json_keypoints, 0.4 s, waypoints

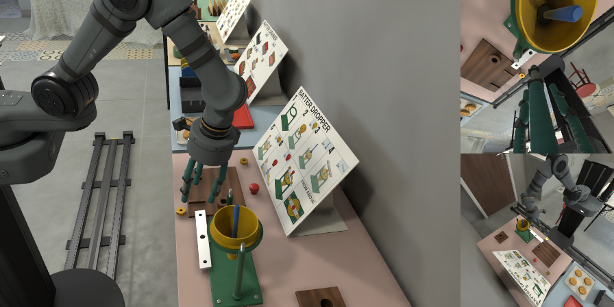R 489 -119 940, -17 11 -98, -1 -99 -11, 60. Base. Camera 426 -753 1541, 17 78 -60, 98 -18 5
{"arm": {"points": [509.8, -132.4, 1057.8, 489.7, -78.8, 945.0, 488.6, -158.8, 935.9]}, "base": [0.0, 0.0, 0.000]}

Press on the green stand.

{"arm": {"points": [492.1, -118.1, 943.6, 474.0, -82.2, 823.6, 511.1, -153.6, 823.6]}, "base": [0.0, -0.2, 0.000]}
